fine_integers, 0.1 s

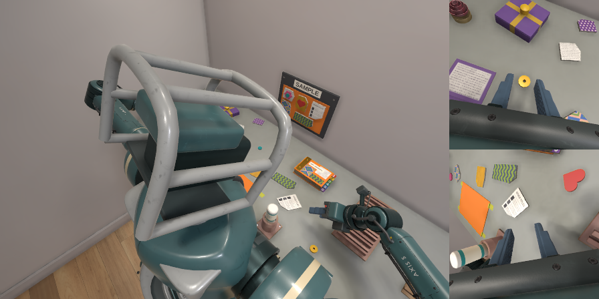R 380 -137 84, 2 63 -77, 57 -64 -51, 36. L 413 504 52, 68 11 -73, 14 -99 -2, 36. Base. Camera -54 -208 774, 42 53 -73, 75 -66 -4
38035,-13703,8396,-23669,-7339,-2851,3627,41331,50435,5245,-28507,-1885,-11263,3620,0,0,0

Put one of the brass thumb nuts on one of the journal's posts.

36700,-14968,7791,-23121,-9225,-3507,3628,41358,50442,5254,-28502,-1885,-11261,3620,3,2,1
